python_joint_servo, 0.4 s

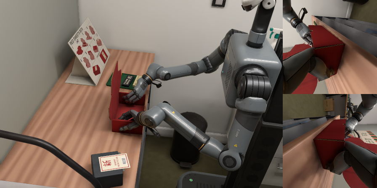R joints 11 38 -34 113 43 -39 -69, 583 -92 33, 76 4 -65, -5 100 1, 5, tips 16 36 123, 24 56 124, 6 58 123, -14 60 120. L joints -1 19 -21 117 27 -53 -79, 568 134 32, 76 13 -63, -9 99 10, 3, tips 16 -35 123, 24 -55 124, 6 -54 124, -13 -53 120. Torso joints 661. Base. Camera 388 1146 931, 8 -82 -56, -99 -14 6
right.servo_j([0.199, 0.655, -0.589, 1.965, 0.758, -0.681, -1.198])
right.gripper.move(0.005)
right.move_thumb(0.016, 0.036, 0.123)
right.move_index(0.024, 0.056, 0.124)
right.move_middle(0.006, 0.058, 0.123)
right.move_ring(-0.014, 0.060, 0.120)
left.servo_j([-0.011, 0.324, -0.363, 2.033, 0.475, -0.933, -1.377])
left.gripper.move(0.003)
left.move_thumb(0.016, -0.035, 0.123)
left.move_index(0.024, -0.055, 0.124)
left.move_middle(0.006, -0.054, 0.124)
left.move_ring(-0.013, -0.053, 0.120)
torso.move(0.661)
base.move(0.000, 0.000, 0.000)

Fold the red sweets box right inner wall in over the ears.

right.servo_j([0.203, 0.645, -0.610, 1.915, 0.775, -0.645, -1.232])
right.gripper.move(0.000)
right.move_thumb(0.018, 0.050, 0.118)
right.move_index(0.023, 0.050, 0.122)
right.move_middle(0.006, 0.056, 0.123)
left.servo_j([-0.010, 0.330, -0.363, 2.019, 0.506, -0.916, -1.398])
left.gripper.move(0.000)
left.move_thumb(0.025, -0.073, 0.103)
left.move_index(0.023, -0.040, 0.117)
left.move_middle(0.006, -0.042, 0.117)
left.move_ring(-0.013, -0.051, 0.119)
torso.move(0.660)
base.move(0.000, 0.000, 0.001)
